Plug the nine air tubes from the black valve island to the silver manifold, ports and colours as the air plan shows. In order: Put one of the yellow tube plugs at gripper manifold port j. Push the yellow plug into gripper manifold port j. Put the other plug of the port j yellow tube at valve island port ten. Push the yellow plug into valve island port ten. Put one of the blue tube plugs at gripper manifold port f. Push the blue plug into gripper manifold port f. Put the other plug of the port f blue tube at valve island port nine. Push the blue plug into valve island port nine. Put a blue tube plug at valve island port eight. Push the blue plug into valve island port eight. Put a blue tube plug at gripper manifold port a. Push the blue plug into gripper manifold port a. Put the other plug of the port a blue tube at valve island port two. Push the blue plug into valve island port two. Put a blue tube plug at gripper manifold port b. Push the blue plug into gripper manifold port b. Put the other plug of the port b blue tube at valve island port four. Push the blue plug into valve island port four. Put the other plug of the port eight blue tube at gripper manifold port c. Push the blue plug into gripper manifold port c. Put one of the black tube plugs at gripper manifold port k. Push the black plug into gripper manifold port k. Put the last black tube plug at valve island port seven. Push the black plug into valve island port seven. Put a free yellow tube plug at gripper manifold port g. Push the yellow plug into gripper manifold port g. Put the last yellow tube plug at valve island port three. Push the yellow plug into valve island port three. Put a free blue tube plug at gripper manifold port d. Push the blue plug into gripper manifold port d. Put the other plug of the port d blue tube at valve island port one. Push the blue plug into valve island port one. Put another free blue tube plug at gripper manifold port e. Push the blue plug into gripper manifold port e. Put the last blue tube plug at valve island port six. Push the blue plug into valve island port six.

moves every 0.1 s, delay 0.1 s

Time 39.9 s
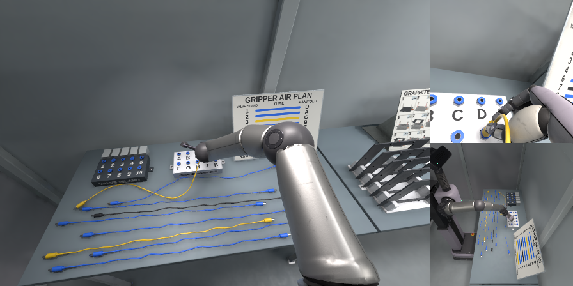C546 R489648375471594519555500583000t513530604i514549604m506537556r492534552e534561308

R508453493500490503500i499504501e532468491
R509452489499483505500t500498500r500500501e541467488
R509458485499480506500m499500501
R508469480499477508500
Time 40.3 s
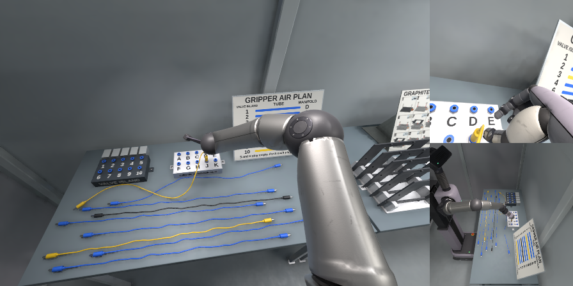C546 R492636373467593515546502589009t513524604i513555606m506536561r492534555e541553306

R506480476499476508500
R505489472498476508500
R505494469498476508500
R504496468498476508500
